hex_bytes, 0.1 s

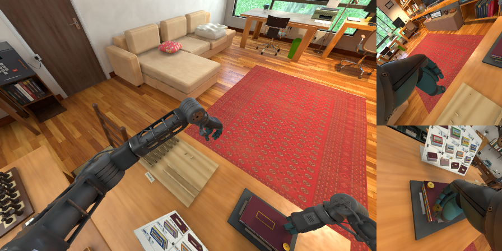R 445 740 76, 1 100 1, -98 1 -20, 17, tips 14 31 123, 23 63 125, 6 63 124, -10 43 56. L 108 537 401, -3 100 -1, -90 -3 -43, 20, tips 15 -29 125, 24 -64 126, 6 -65 125, -10 -41 66. Base. Camera 818, 0 75 66, 100 0 0

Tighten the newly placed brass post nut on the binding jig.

8017FC802804807A79F9E800800800800800800800800800800800800800800800800800800C99800800800800800800800800800800800800800800800
